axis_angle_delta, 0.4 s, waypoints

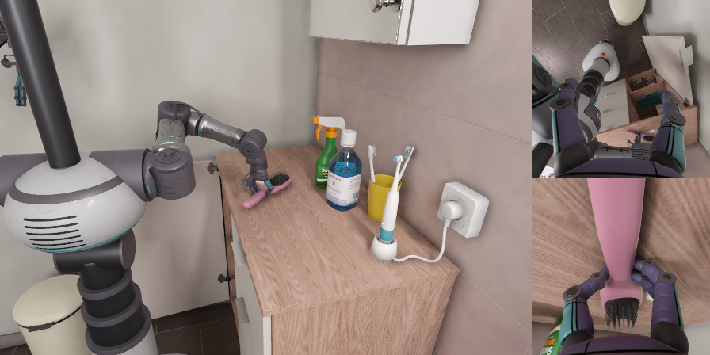R 230 -388 833, 20 -14 -97, 59 81 0, 17, tips 0 -15 94, 8 14 96, -8 13 96. L 262 170 1123, 0 0 -100, 94 -34 0, 83, tips 0 50 96, 8 -49 97, -8 -49 97. Camera -618 -322 1290, 90 -8 -43, -10 -100 -1

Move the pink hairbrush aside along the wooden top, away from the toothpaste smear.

right position: 0.3 0.0 1.3; rotation: -0.23 0.11 -0.97 0.2; gripper: 0.2; thumb: 0.0 2.4 -1.3; index: 0.0 -2.3 -1.1; middle: 0.0 -2.0 -0.9
left position: 0.0 0.0 0.0
